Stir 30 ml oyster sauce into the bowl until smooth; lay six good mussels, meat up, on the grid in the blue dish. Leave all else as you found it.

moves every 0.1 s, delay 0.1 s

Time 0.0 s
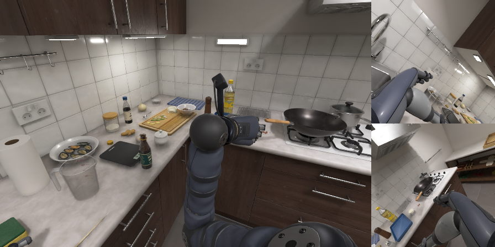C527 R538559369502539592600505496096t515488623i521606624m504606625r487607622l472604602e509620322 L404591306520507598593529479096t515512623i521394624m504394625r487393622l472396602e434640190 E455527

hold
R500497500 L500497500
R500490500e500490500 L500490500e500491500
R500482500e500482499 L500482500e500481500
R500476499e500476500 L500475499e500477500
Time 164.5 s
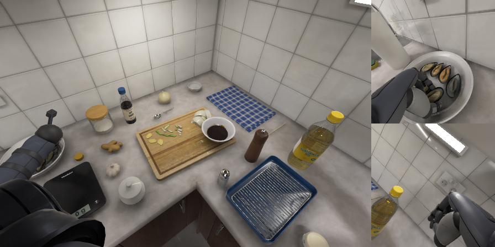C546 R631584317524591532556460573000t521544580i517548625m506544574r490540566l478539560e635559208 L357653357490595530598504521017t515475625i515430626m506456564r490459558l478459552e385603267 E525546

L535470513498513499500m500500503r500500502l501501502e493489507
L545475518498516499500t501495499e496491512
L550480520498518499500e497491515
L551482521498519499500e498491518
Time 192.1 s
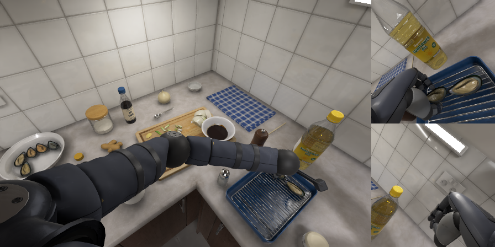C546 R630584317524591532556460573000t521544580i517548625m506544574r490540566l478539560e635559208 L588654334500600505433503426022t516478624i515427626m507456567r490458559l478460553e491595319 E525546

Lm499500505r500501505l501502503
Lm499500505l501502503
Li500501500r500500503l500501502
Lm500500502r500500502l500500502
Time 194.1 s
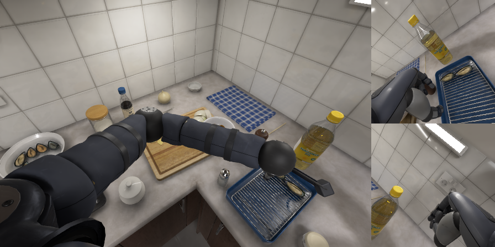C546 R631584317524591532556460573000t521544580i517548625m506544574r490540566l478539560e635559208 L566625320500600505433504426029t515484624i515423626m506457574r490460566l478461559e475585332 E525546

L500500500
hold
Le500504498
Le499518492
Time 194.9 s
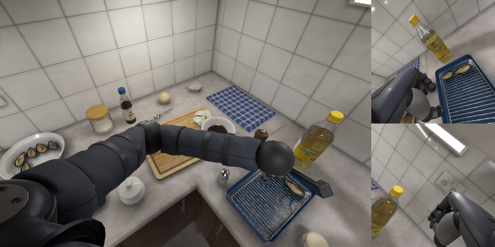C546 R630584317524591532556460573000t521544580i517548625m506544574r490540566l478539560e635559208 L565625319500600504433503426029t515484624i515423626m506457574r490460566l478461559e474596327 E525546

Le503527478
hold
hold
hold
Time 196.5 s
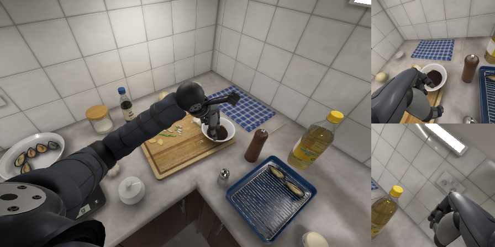C546 R630584317524591532556460573000t521544580i517548625m506544574r490540566l478539560e635559208 L524614354528594480473487405029t515484624i515423626m506457574r490460566l478461559e437607321 E525546

L448495527492483497500
L447497526493483497500
L446498524493482498500
L445498522493482498500
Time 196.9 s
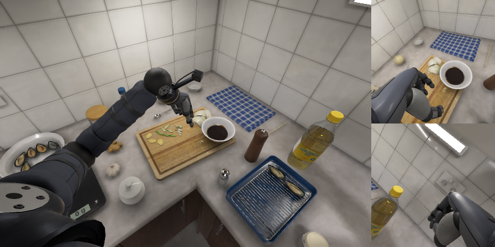C546 R630584317524591532556460573000t521544580i517548625m506544574r490540566l478539560e635559208 L502612366538590478496477403029t515484624i515423626m506457574r490460566l478461559e422605318 E525546

L445499520494482499500
L445501518494482500500
L444502516494481501500
L444502514494481502500
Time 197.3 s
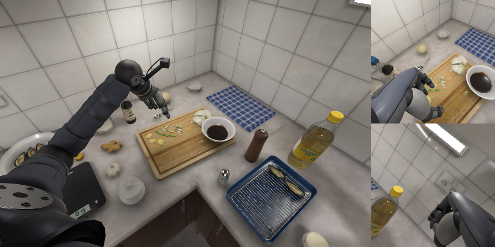C546 R630584317524591532556460573000t521544580i517548625m506544574r490540566l478539560e635559208 L479612375546587481521468408029t515484624i515423626m506457574r490460566l478461559e410602313 E525546

L443503512495481502500
L443505511495482503500
L443506508495482504500
L444506507495481504500
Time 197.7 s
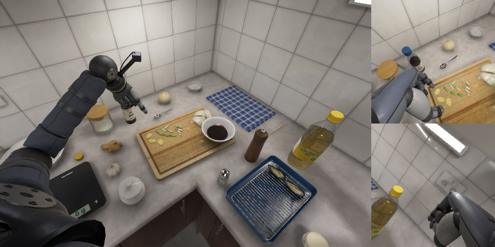C546 R630584317524591532556460573000t521544580i517548625m506544574r490540566l478539560e635559208 L455613381549586487546462420029t515484624i515423626m506457574r490460566l478461559e400598308 E525546

L444507505495481505500
L443508503495481505500e482488489
L443509501496481506500
L443509499496481506500
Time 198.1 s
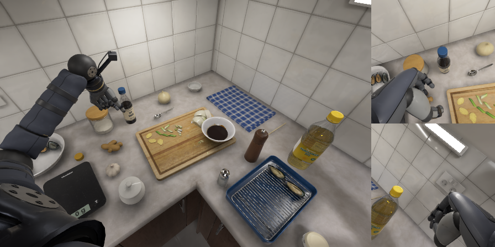C546 R630584317524591532556460573000t521544580i517548625m506544574r490540566l478539560e635559208 L431616383546589493569460439029t515484624i515423626m506457574r490460566l478461559e393593303 E525546

L444509496496481506500
L444510494497481506500
L445510491498482507500
L446511489498482507500
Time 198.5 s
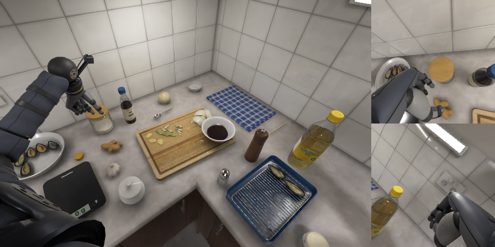C546 R630584317524591532556460573000t521544580i517548625m506544574r490540566l478539560e635559208 L406620383540592501586463463029t515484624i515423626m506457574r490460566l478461559e387590298 E525546

L446512485498482508500
L447512482499482508500
L450513478500482508500
L452514475501483509500
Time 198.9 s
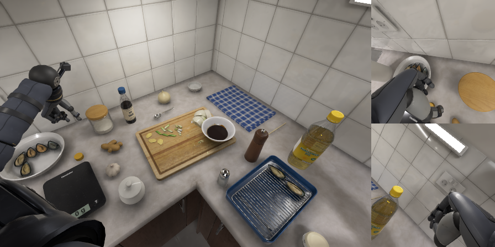C546 R630584317524591532556460573000t521544580i517548625m506544574r490540566l478539560e635559208 L383625377529595508595472488029t515484624i515423626m506457574r490460566l478461559e384590291 E525546

L454514471501484510500e495507474
L456515467502484510500e496509472
L459515463503485511500e498512468
L463516460503486511500e500514465
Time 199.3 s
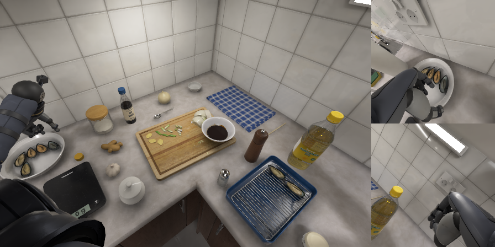C546 R630584317524591532556460573000t521544580i517548625m506544574r490540566l478539560e635559208 L362631365513598515598485512029t515484624i515423626m506457574r490460566l478461559e382594281 E525546

L466515458503488511500e501513463
L470515458504489510500e503513462
L477512464504492509500
L484509472502494507500
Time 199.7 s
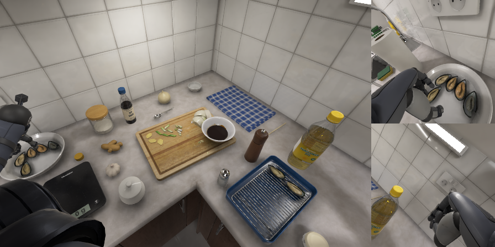C546 R630584317524591532556460573000t521544580i517548625m506544574r490540566l478539560e635559208 L346637348495598521596499529029t515484624i515423626m506457574r490460566l478461559e382600265 E525546

L492505485501496504500
hold
hold
hold
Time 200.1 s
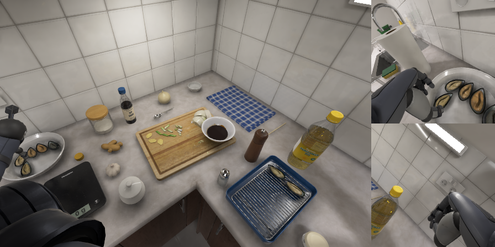C546 R631584317524591532556459573000t521544580i517548625m506544574r490540566l478539560e635559208 L342640341487596523594504535029t515484624i515423626m506457574r490460566l478461559e384602259 E525546

L500500500
hold
hold
hold
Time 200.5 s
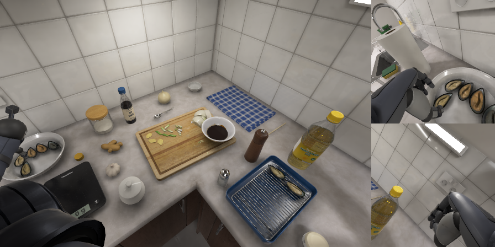C546 R630584317524591532556460573000t521544580i517548625m506544574r490540566l478539560e635559208 L342640341487596523594504535029t515484624i515423626m506457574r490460566l478461559e384602259 E525546

hold
hold
hold
hold
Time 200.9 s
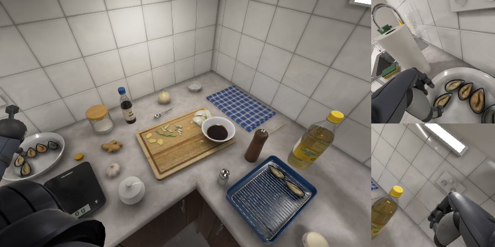C546 R630584317524591532556460573000t521544580i517548625m506544574r490540566l478539560e635559208 L342640341487596523594504535029t515484624i515423626m506457574r490460566l478461559e384602258 E525546

L498508500498497499500
L496517501496492498500
L495524501495490497500
L495527501494490497500e502501521
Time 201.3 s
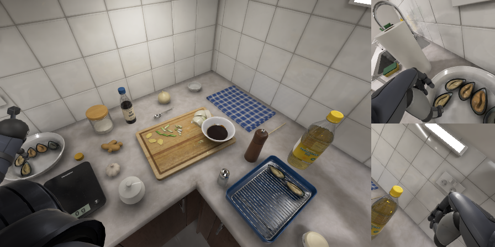C546 R630584317524591532556459572000t521544580i517548625m506544574r490540566l478539560e635559208 L341643341488597520592504540029t515484624i515423626m506457574r490460566l478461559e384603262 E525546

L496526501495492498500
L497523500498495499500
L499520499
L500516500
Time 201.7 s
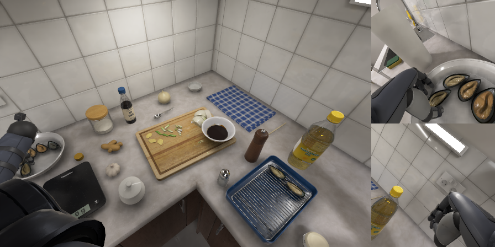C546 R630584317524591532556460573000t521544580i517548625m506544574r490540566l478539560e635559208 L339654341489599512587504550029t515484624i515423626m506457574r490460566l478461559e386604269 E525546

L501509500
hold
hold
hold
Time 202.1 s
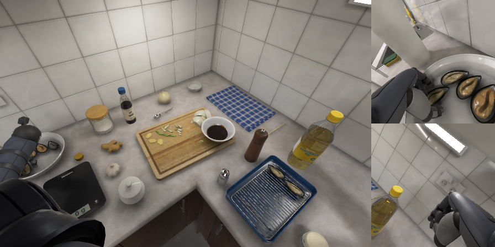C546 R630584317524591532556459572000t521544580i517548625m506544574r490540566l478539560e635559208 L339658341489599513587503550028t515483624i515423626m506457574r490460566l478461559e386605270 E525546

hold
Lt500496500i500507499
L501502500
L501502500499499500500i500506500
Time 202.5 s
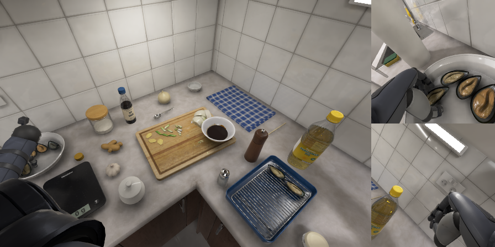C546 R630584317524591532556460573000t521544580i517548625m506544574r490540566l478539560e635559208 L339658341489599513587503550027t515483624i515424626m506457574r490460566l478461559e386605270 E525546

Lt500496500i500504500
Lt500496500i500504500
Lt500496500i500505500
Lt500495500i500505500
